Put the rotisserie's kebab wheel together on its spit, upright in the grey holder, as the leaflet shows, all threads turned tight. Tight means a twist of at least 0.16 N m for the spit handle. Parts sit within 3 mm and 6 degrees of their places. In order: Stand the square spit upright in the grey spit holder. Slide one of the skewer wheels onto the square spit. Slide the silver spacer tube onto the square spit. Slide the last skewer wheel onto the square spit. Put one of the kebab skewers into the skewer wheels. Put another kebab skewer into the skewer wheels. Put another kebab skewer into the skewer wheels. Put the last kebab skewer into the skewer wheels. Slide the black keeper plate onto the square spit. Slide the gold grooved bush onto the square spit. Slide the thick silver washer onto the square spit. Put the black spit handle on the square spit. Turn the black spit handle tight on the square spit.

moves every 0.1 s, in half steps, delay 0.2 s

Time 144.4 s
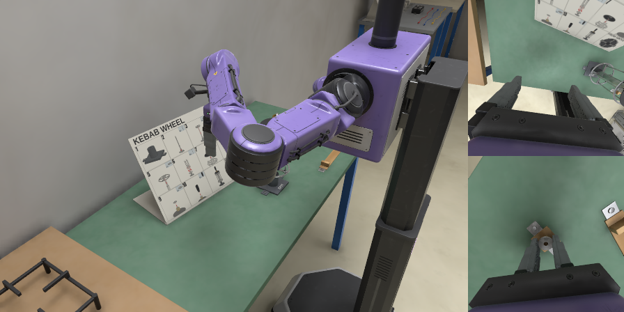C533 R591711626500600500545500411028e664623601 L490636474500600500556500583094e506590392

R490360481497528499500e522446504
R477358462497534499500e516464500
R462372437499540498500e500462513
R447390413499544498500e479450532
R434408394499548498500e457430550
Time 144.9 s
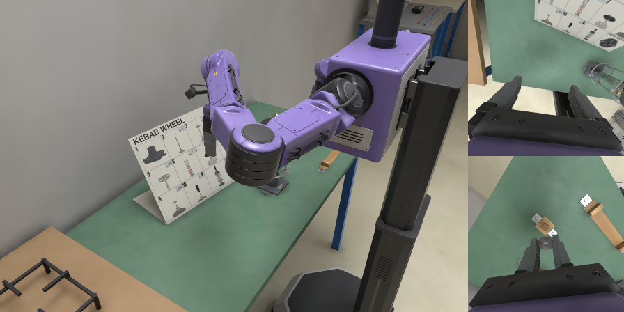C533 R590689624499600500533500406028e669612602 L490636474500600500556500583094e506590392

R428418387499548498500
R425422381500550500500
R427426380498550501500
R428426378498550501500
R428428378498550501500
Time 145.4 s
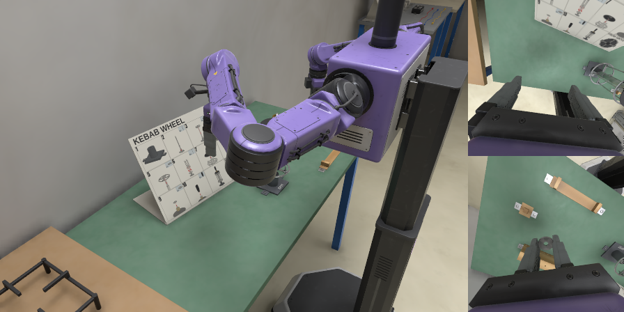C533 R578670606500600501504501400028e660598611 L490636474500600500556500583094e506590392

R427426376497550499500e356364511
R427428376497550499500e354374490
R426428374498550501500e358384472
R427428376498550501500e365390455
R427426376498550501500e373400441
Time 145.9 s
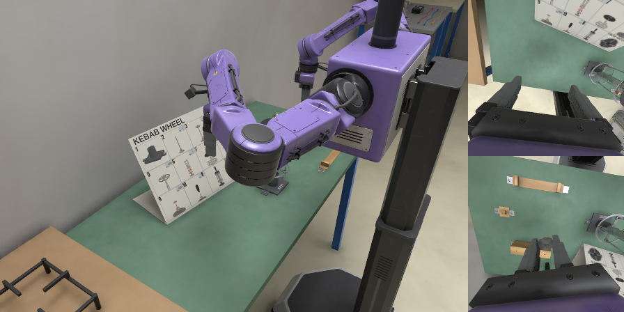C533 R564656583501600501472501404028e634570617 L490636474500600500556500583094e506590392

R425426377496550502500e383408429
R425426377496550502500e393416419
R424426375498550501500e400424411
R424434375498548501500e405434403
R423444373498544501500e408446400
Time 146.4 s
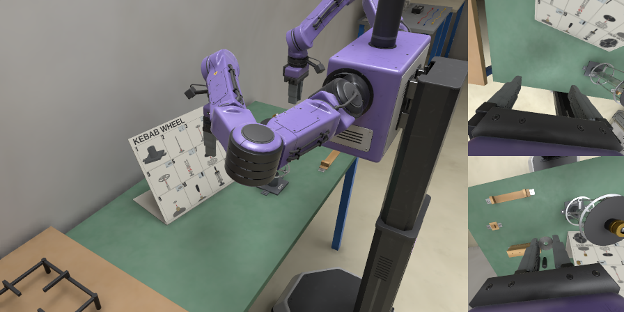C533 R550643561501600501442501418028e609550606 L490636474500600500556500583094e506590392

R429466384498536501500e413464406
R440490401498528501500e423480419
R458508430
R474516460
R485518481499506503500
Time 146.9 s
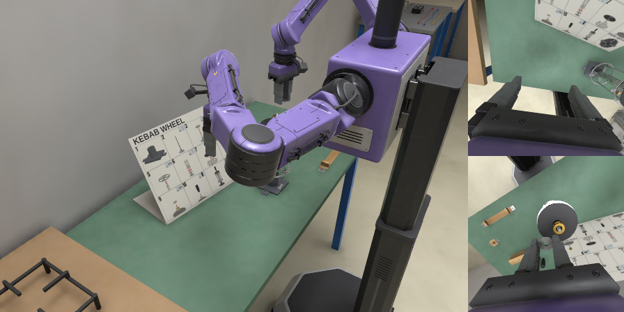C533 R536634538501600501423502436028e591541588 L490636474500600500556500583094e506590392

R494518494
hold
hold
hold
hold
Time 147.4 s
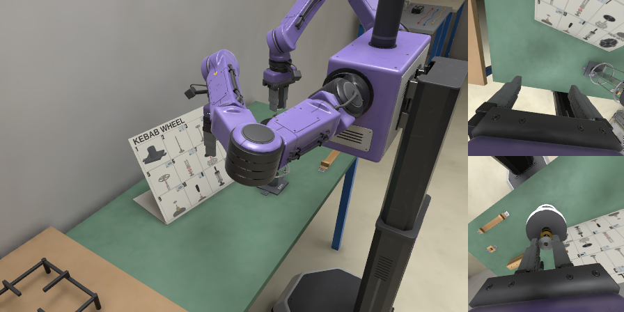C533 R533637533501600500420501440028e586541583 L490636474500600500556500583094e506590392

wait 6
R500500500
hold
hold
R500502500
R498506501
R498510501
R498514501
R500516500
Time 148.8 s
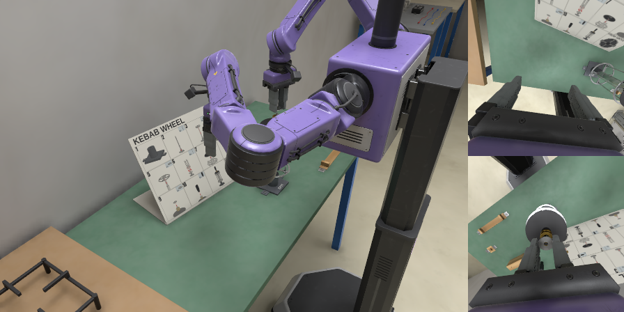C533 R533637533501600500420501440028e585541583 L490636474500600500556500583094e506590392

R500516500
R501514502
R500514500
R500514500
R500514500
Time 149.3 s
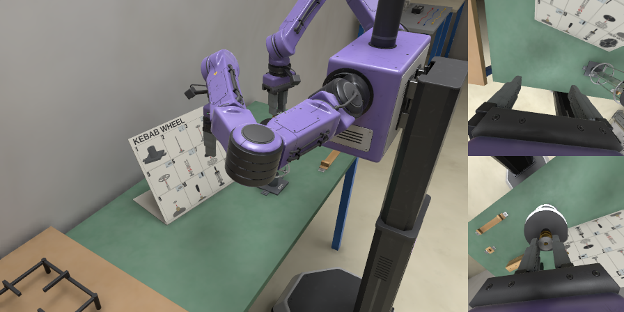C533 R533640533501600500420501440028e584542583 L490636474500600500556500583094e506590392

R500514500e492510506
R502514499e492510506
R502512499e494508506
R501508502e496504502
R500500500
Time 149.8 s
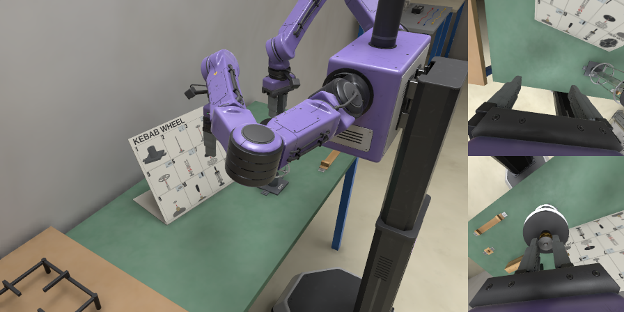C533 R533643533501600500420501440028e582543583 L490636474500600500556500583094e506590392

hold
hold
hold
hold
hold
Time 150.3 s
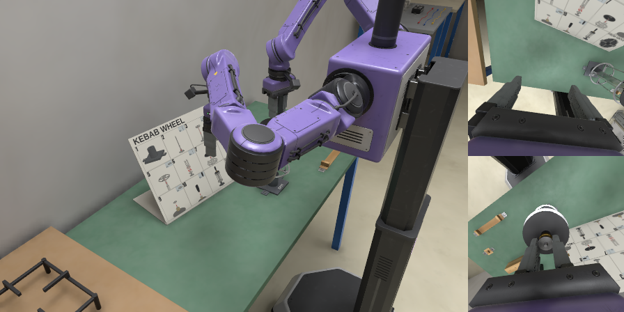C533 R533643533501600500420501440028e582543583 L490636474500600500556500583094e506590392

R501500502500500500520
hold
hold
hold
R500498500
R500476500
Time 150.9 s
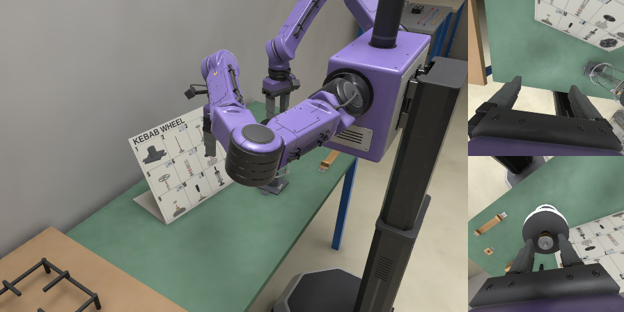C533 R533643533501600500420501440048e582543583 L490636474500600500556500583094e506590392

R499450503500498500510
R492432523500494500500
R483428548498488501500e542498536
R470456580500478500500e532520555
R460494603500466500500
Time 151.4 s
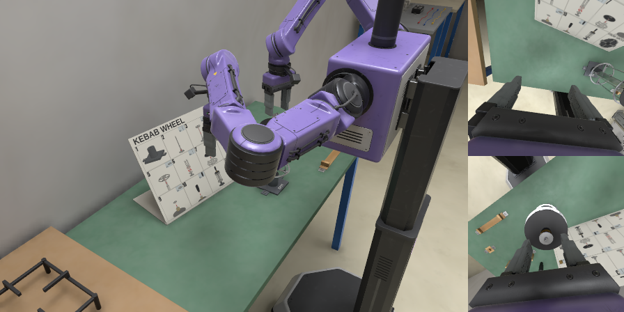C533 R532638534500600500420500440058e585541584 L490636474500600500556500583094e506590392

R457536614500456500500
R457562614500450500500
R459574610500448500500e491578564
R462580607502446499500e491582559
R462582607503446501500e492584552
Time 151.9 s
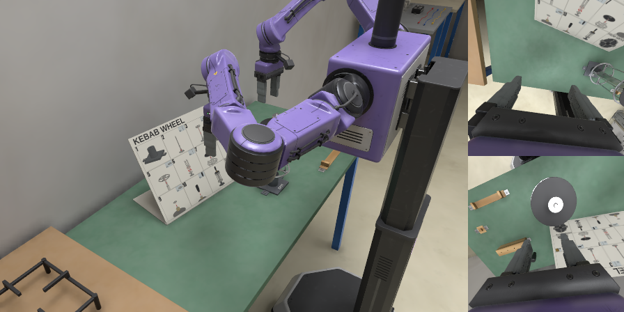C533 R526637551500600499435500424058e589548595 L490636474500600500556500583094e506590392

R462584607501446502500e492584545
R460584608501446502500e494582540
R459582606501446502500e493582533
R461582605501446502500e493582529
R461582605501446502500e489582522
